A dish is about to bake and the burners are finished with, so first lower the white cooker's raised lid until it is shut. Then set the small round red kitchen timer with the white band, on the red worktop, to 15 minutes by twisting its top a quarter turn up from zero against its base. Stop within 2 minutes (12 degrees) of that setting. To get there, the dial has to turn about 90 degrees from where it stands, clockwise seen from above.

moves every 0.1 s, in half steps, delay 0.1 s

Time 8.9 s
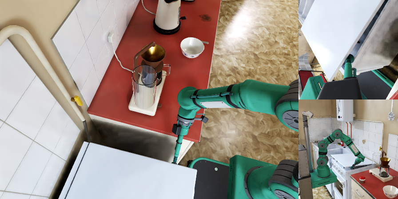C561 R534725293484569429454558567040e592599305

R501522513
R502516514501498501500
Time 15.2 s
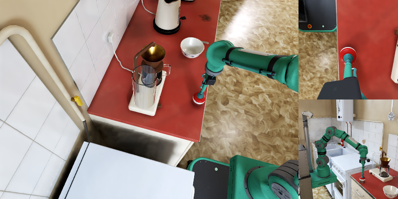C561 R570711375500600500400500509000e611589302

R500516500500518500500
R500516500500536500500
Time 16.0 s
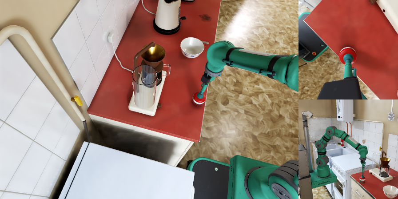C561 R570711375500600500437500578000e611589302

R497512500500580500500
R497512500500580500500
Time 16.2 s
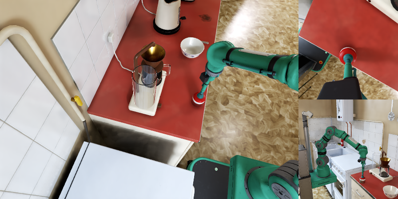C561 R570711375500600500463500593000e611588302

R497512500500570500500
R499512501499556499500
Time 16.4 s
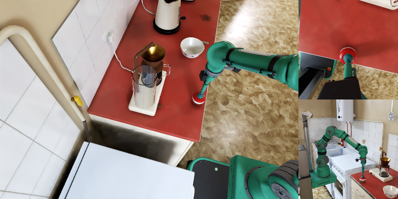C561 R570711375500600500491500600000e611588302

R499512501499536499500
hold
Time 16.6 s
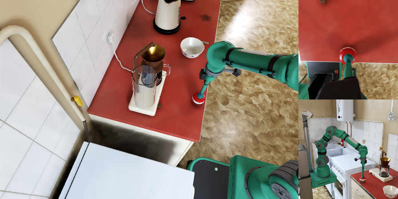C561 R570712375500600500510500600000e611588302

hold
R499510501500500500530
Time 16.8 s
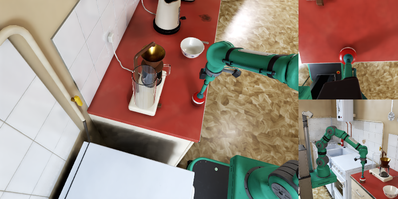C561 R570712375500600500512500599000e611588302

R499504501
R499498501
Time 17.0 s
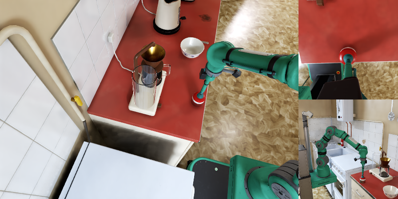C561 R570712375500600500512500599000e611588302

R499494501
R500490500
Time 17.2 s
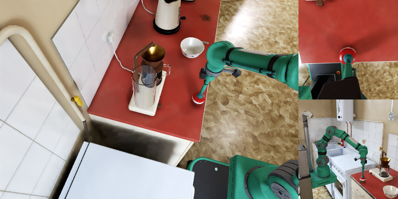C561 R570711375500600500512500599040e611588302

R499476499
R499458499
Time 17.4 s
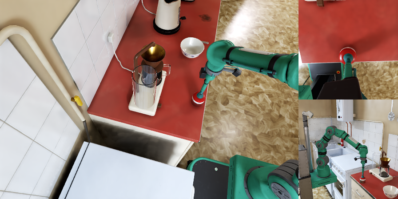C561 R570710375500600500512500599040e611588302

R500434500506500503500
R500418500511502506500
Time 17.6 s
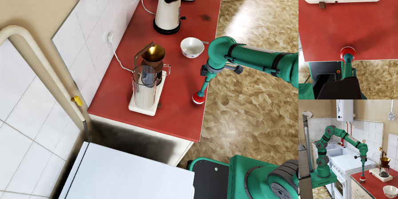C561 R570702375499600502512498599040e614585297

R501408499514502509500
R500408500514500509500
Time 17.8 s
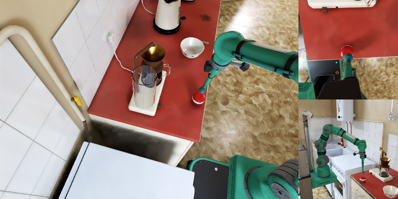C561 R570692375495600508514493599040e618583290

R501420499511498506500
R500436500510500505500
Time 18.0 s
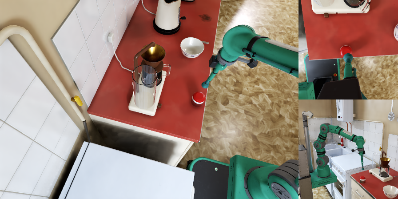C561 R570684375493599512513489599040e619582287

R499464501
R500488500
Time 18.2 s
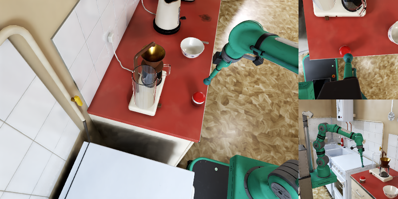C561 R570678375491598515514486598040e622581283

hold
hold
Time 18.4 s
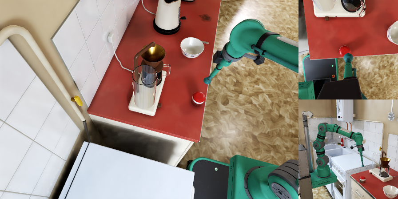C561 R570678375492598515514486598040e622580282

hold
hold
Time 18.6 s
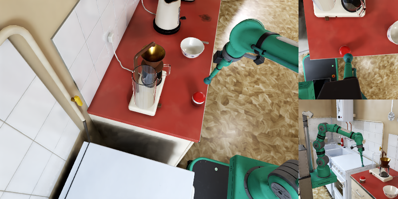C561 R570678375492599515514486598040e622580282

hold
hold
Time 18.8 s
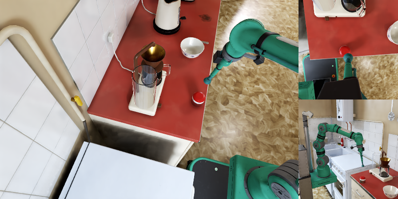C561 R570678375492599515514486598040e622580282

hold
hold
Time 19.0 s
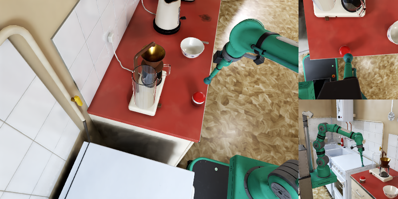C561 R570678375492599515514486598040e622580282

hold
hold
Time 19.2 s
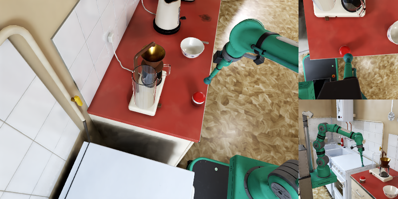C561 R570678375492599515514486598040e622580282

hold
hold
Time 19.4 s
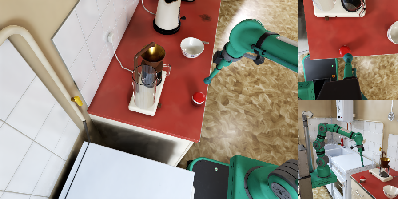C561 R570678375492599515514486598040e622580282

hold
hold
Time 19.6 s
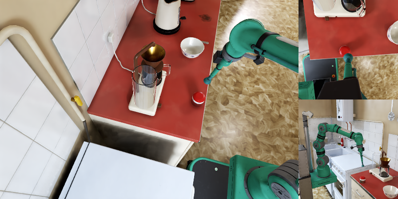C561 R570678375492599515514486598040e622580282

hold
hold
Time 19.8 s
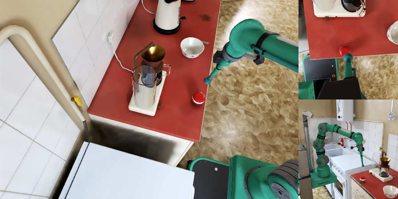C561 R570678375492599515514486598040e622580282

hold
hold
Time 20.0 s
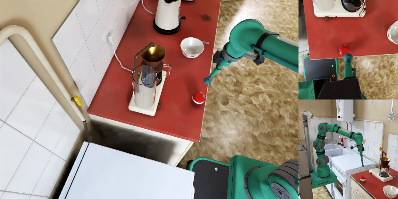C561 R570678375492599515514486598040e622580282

hold
hold
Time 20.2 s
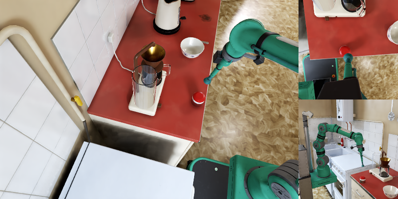C561 R570678375492599515514486598040e622580282

done
